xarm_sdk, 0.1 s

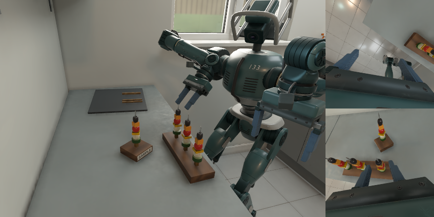R 464 -13 176, 71 -2 -70, -4 -100 -1, 48. L 512 381 232, 0 0 -100, 0 -100 0, 110. Base. Camera 989 547 508, -55 -72 -42, -80 59 3
right.set_servo_cartesian([463.7, -12.5, 175.9, -179.3, -45.3, -2.8])
right.set_gripper_position(373)
left.set_servo_cartesian([512.4, 380.9, 231.9, 180.0, -0.1, 0.0])
left.set_gripper_position(850)
base.move(0.0, 0.0, 0.0)

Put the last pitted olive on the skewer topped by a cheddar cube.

right.set_servo_cartesian([432.0, -31.4, 207.9, -179.3, -45.2, -2.9])
right.set_gripper_position(682)
left.set_servo_cartesian([512.4, 380.7, 232.3, 180.0, -0.1, 0.0])
base.move(-0.1, 0.0, 0.0)
